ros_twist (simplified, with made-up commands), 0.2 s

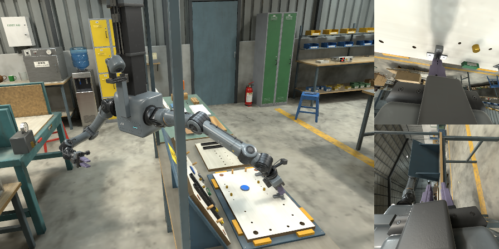R 380 -84 44, 0 100 0, 20 0 -98, 24. L 12 986 56, -39 34 -85, -67 -74 1, 0. Base. Camera 1062 1237 821, -73 -57 -37, -60 80 -4

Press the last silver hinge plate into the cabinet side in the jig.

right_twist: {linear: {x: 0.000, y: 0.000, z: 0.000}, angular: {x: 0.00, y: 0.00, z: 0.00}}
right_gripper: {position: 0.024}
left_twist: {linear: {x: 0.001, y: 0.000, z: 0.004}, angular: {x: 0.00, y: 0.00, z: 0.00}}
left_gripper: {position: 0.003}
cmd_vel: {linear: {x: 0.000, y: 0.000}, angular: {z: 0.00}}
